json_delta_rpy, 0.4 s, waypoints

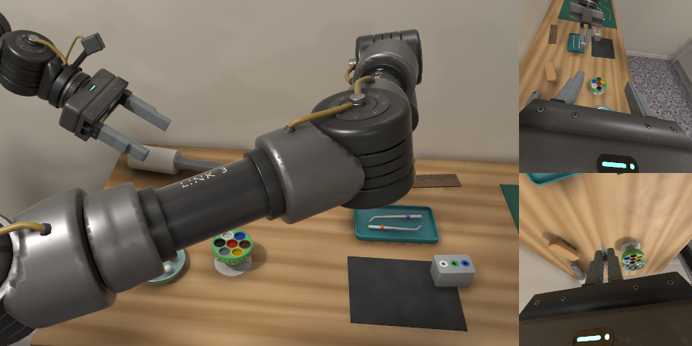R 474 -570 114, 6 46 -88, -100 -2 -7, 9. L 431 -311 248, -15 -87 -47, -98 18 0, 70. Camera -222 -537 719, 77 7 -63, 9 -100 0

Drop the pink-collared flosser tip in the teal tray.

{"right": {"position": {"x": 35.4, "y": -102.2, "z": -27.2}, "rotation": {"roll": -27.3, "pitch": 0.8, "yaw": 4.4}, "grip": 0.00}, "left": {"position": {"x": -0.2, "y": 0.0, "z": -0.1}}}
